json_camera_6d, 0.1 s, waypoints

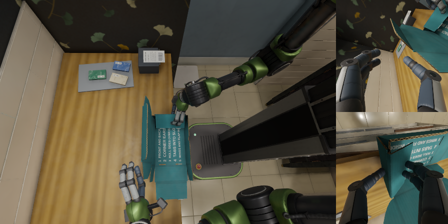R 28 26 798, -30 65 70, 13 75 -64, 38, tips 0 -22 145, 12 36 148, -12 30 148. L -110 181 516, -25 -85 47, 23 42 88, 50, tips 0 34 146, 12 -33 147, -12 -33 146. Base. Camera 1675, 7 -33 -94
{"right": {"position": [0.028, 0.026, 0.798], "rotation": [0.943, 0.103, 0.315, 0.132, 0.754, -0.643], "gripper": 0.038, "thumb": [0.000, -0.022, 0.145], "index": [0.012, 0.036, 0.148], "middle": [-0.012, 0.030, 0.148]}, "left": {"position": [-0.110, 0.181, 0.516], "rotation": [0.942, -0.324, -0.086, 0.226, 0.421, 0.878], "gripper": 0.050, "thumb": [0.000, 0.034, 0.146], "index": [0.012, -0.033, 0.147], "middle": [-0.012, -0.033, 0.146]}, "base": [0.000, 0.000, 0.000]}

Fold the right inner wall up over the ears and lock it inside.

{"right": {"position": [0.028, 0.026, 0.801], "rotation": [0.942, 0.107, 0.318, 0.132, 0.754, -0.643], "gripper": 0.024, "thumb": [0.000, -0.013, 0.142], "index": [0.012, 0.024, 0.146], "middle": [-0.012, 0.021, 0.146]}, "left": {"position": [-0.135, 0.153, 0.542], "rotation": [0.961, -0.129, -0.243, 0.275, 0.429, 0.860], "gripper": 0.051, "thumb": [0.000, 0.034, 0.146], "index": [0.012, -0.032, 0.147], "middle": [-0.012, -0.032, 0.146]}, "base": [0.000, -0.001, 0.000]}
